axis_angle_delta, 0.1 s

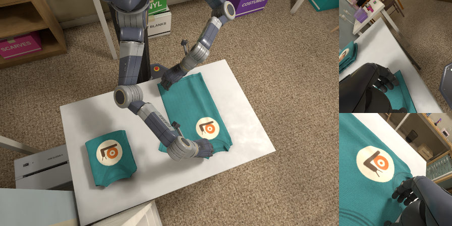R 529 -428 26, 5 -4 -100, 65 76 0, 46, tips 15 16 124, 21 77 125, 4 78 126, -13 78 121, -27 79 110. L 247 -182 25, 0 0 -100, 64 76 0, 46, tips 15 -17 124, 21 -77 125, 4 -78 126, -13 -78 122, -28 -80 109. Base. Camera 478 -675 922, -16 35 -92, 87 50 4

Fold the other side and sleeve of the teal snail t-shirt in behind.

right position: -0.2 -0.1 -0.7; gripper: 4.6; thumb: 0.0 0.0 0.0; index: 0.0 0.0 0.0; middle: 0.0 -0.1 0.0; ring: 0.0 0.0 0.0; little: 0.0 0.0 0.0
left position: -0.1 0.0 -0.6; rotation: -0.48 -0.55 -0.69 0.1; gripper: 4.6; thumb: 0.0 0.0 0.0; index: 0.0 0.0 0.0; middle: 0.0 0.0 0.0; ring: 0.0 0.0 0.0; little: 0.0 0.0 0.0
